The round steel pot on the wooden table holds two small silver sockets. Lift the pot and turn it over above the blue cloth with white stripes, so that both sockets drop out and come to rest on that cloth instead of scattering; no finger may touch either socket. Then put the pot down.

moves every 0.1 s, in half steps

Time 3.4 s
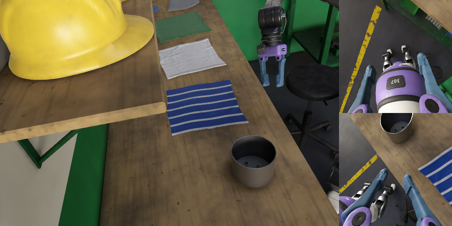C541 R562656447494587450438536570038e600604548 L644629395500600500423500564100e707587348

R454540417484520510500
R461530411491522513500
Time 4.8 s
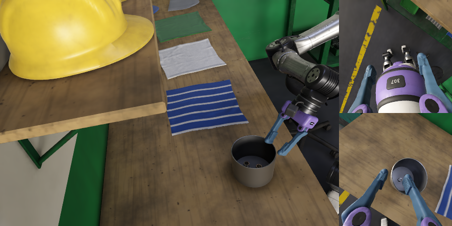C541 R549663387441576473458500591038e579644479 L644629395500600500423500564100e707587348

hold
hold
R497514497
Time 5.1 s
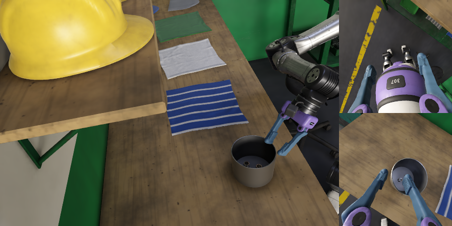C541 R549663387441576473458500591038e579644479 L644629395500600500423500564100e707587348

R494534493
R489556488502498500500
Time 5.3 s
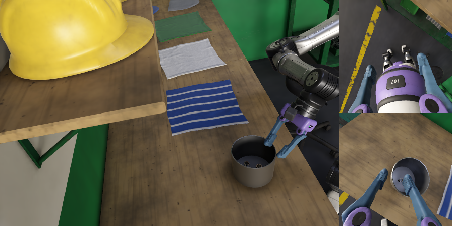C541 R548666387442576473458500591038e580646479 L644629395500600500423500564100e707587348

R484570485
R482578486
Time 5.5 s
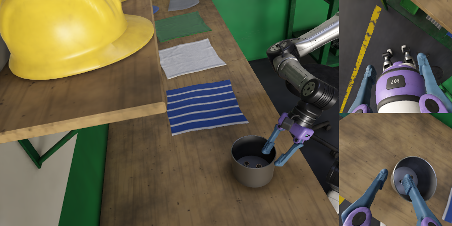C541 R546674385442577473457499590038e581648478 L644629395500600500423500564100e707587348

R481578490
R484562494
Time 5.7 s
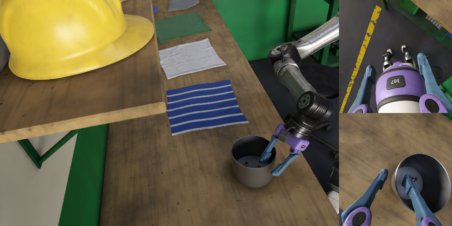C541 R544683384442577473457499590038e582651478 L644629395500600500423500564100e707587348

R488542495
R495522497
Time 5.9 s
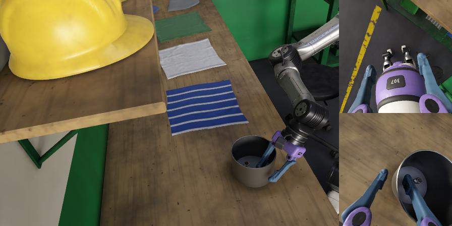C541 R542688383442577473457499590038e582652477 L644629395500600500423500564100e707587348

hold
R500500500
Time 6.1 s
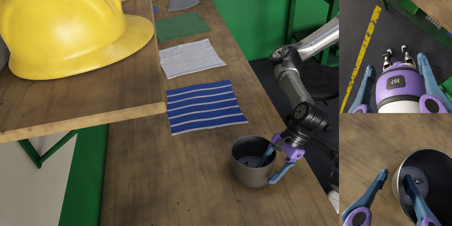C541 R542689383442577473457499590038e583652477 L644629395500600500423500564100e707587348

hold
R500498500500500500462
hold
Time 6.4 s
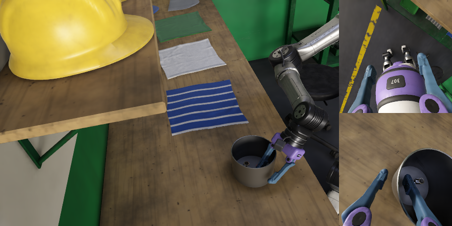C541 R542689383442577473457499590038e583652478 L644629395500600500423500564100e707587348

R500500500
hold
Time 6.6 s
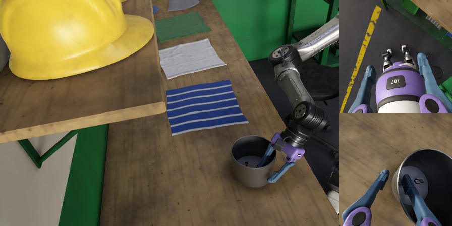C541 R542689383442577473457499590021e583652478 L644629395500600500423500564100e707587348

hold
R500500500
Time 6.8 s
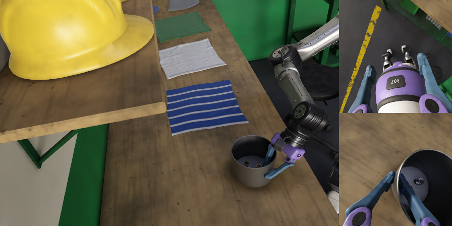C541 R542689383442577473457499590002e583652478 L644629395500600500423500564100e707587348

hold
R500490500
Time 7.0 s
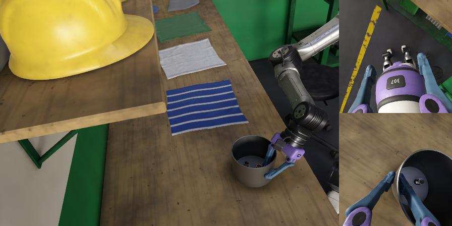C541 R542689383442577473457499590002e583652478 L644629395500600500423500564100e707587348

R500478500498502499500
R494462500496508493500
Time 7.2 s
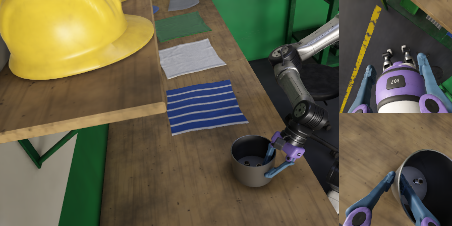C541 R542687383442577473458500591002e582652478 L644629395500600500423500564100e707587348

R486452501494516485500
R482450509491522480500
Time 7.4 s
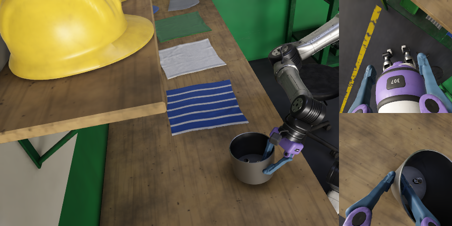C541 R541682383445580474463505593002e582649476 L644629395500600500423500564100e707587348

R478452518490524478500
R470456528488524478500e495488503
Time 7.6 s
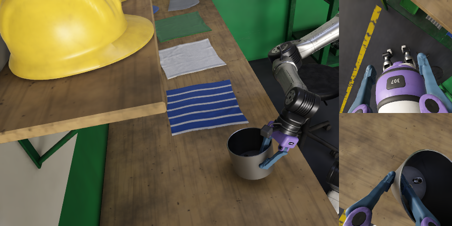C541 R538677385450583475473512596002e581647476 L644629395500600500423500564100e707587348

R464462538486524479500
R461470549487526481500
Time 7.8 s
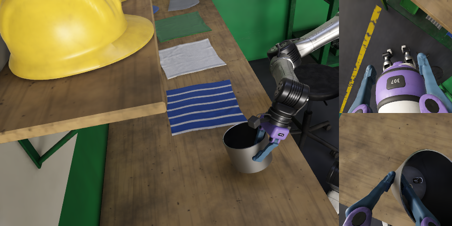C541 R534673389455586475483520597002e580646477 L644629395500600500423500564100e707587348

R456472556487526481500
R455476561484524479500
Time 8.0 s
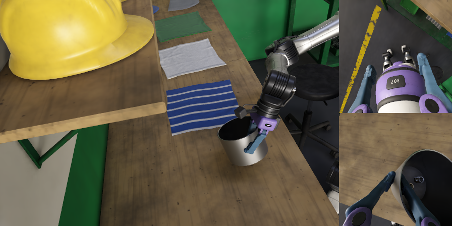C541 R530670395460588474495526596002e579645481 L644629395500600500423500564100e707587348

R453480566483524482500
R453482567483524484500
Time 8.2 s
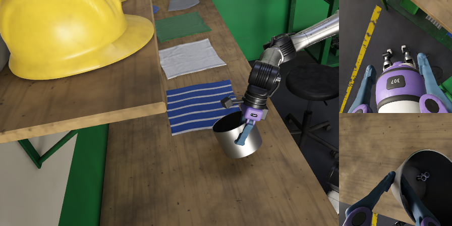C541 R524668402464589472506533594002e578644486 L644629395500600500423500564100e707587348

R454482569483526484500
R454484569482526484500e501498543
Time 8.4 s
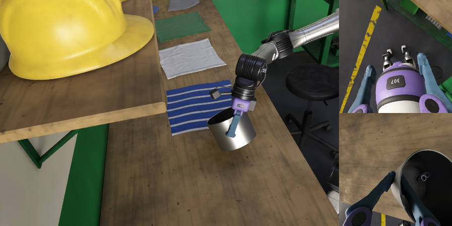C541 R519666410467589469518538591002e578643491 L644629395500600500423500564100e707587348

R454486569480524484500e502500543
R454488571480524484500
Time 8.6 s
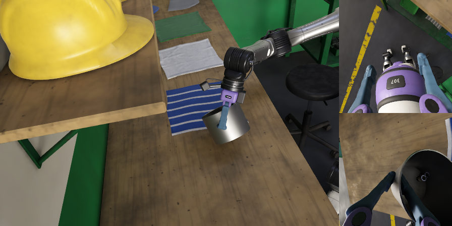C541 R514665418469588464529544585002e578643496 L644629395500600500423500564100e707587348

R454488573478526487500
R456490573479526489500
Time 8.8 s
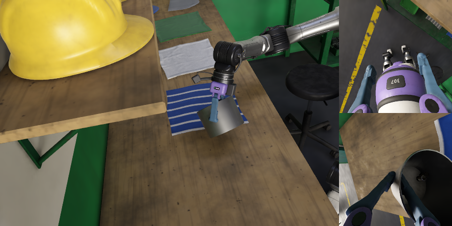C541 R509663426470586460539550577002e579643502 L644629395500600500423500564100e707587348

R457494575477524489500
R459498576477524489500
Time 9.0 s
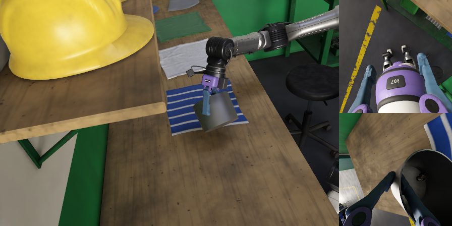C541 R504663434469584454548555568002e580642507 L644629395500600500423500564100e707587348

R460502578477526491500
R461504576476526494500e516506546
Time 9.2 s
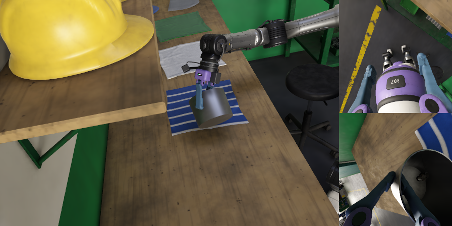C541 R499663443468580450557559558002e581642513 L644629395500600500423500564100e707587348

R463506575476524494500e517508541
R468508570476524494500e519504545
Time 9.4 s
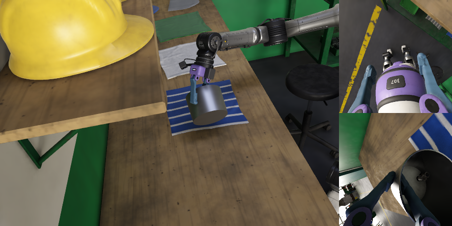C541 R495664451464576445563563546002e583643518 L644629395500600500423500564100e707587348

R472508561474524496500
R478508553474526496500
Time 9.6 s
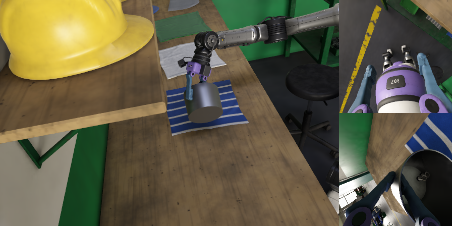C541 R492665458460570441568566533002e585643523 L644629395500600500423500564100e707587348

R485510545474526496500
R490508533477522500500
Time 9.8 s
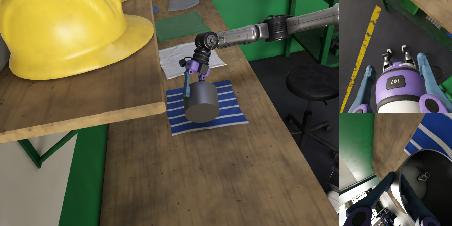C541 R490666463455565439571568519002e588644527 L644629395500600500423500564100e707587348

R497506521482518501500
R501502512487512499500
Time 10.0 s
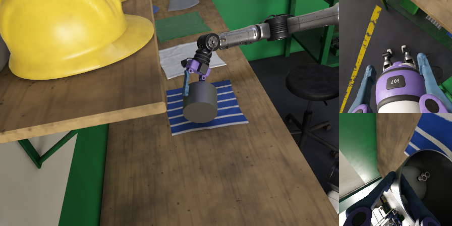C541 R489667466450560437572569509002e590646531 L644629395500600500423500564100e707587348

hold
hold
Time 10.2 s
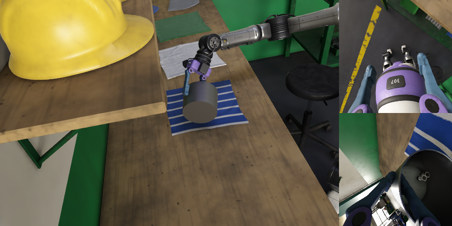C541 R489667466449558437572569506002e591646531 L644629395500600500423500564100e707587348

R500498500
hold
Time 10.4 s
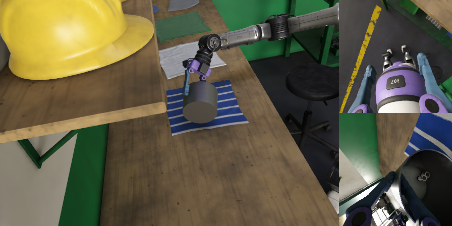C541 R489667466449559437572569506002e591646531 L644629395500600500423500564100e707587348

R501500504494500501500
R502504510484498502500
